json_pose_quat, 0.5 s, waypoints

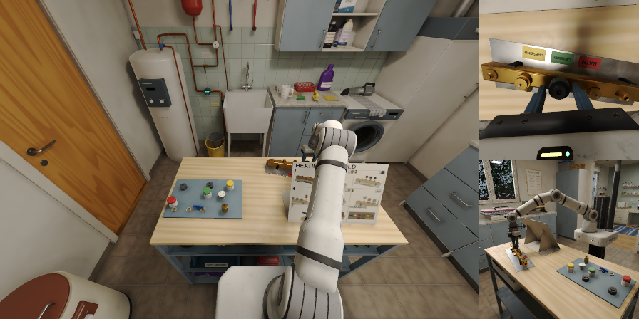R 714 -262 92, 0 0 -100, -1 100 0, 49. Base. Head 0 42. Camera 8 150 753, 74 0 -67, 0 -100 0
{"arm": {"position": [0.714, -0.262, 0.092], "rotation": [0.002, -0.004, 1.000, -0.001], "gripper": 0.049}, "base": [0.000, 0.000, 0.000], "head": [0.001, 0.734]}

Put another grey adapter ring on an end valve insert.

{"arm": {"position": [0.701, -0.187, 0.134], "rotation": [0.004, -0.257, 0.966, 0.000], "gripper": 0.055}}
